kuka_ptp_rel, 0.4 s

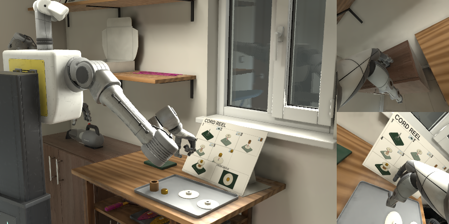R joints -3 53 -23 129 12 -80 66, 484 -399 136, 0 0 -100, 92 -38 0, 21, tips 15 25 122, 17 76 124, 7 47 81, -11 44 72. L joints 91 75 -112 126 -140 55 -80, 517 293 216, 0 1 -100, -99 -12 0, 104, tips 9 10 133, 25 -112 135, 6 -113 135, -11 -113 131. Torso joints 881. Base. Camera -990 -1280 673, 82 54 -19, 55 -84 -1

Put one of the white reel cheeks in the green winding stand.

R: PTP_REL {A1 0.07, A2 -0.01, A3 -0.03, A4 0.04, A5 0.00, A6 -0.10, A7 0.01}
R: GRIP(21.0)
L: PTP_REL {A1 -0.02, A2 0.08, A3 -0.02, A4 0.02, A5 -0.05, A6 -0.06, A7 -0.01}
SET_base({forward -17.3, left 2.3, turn_left -8.02})
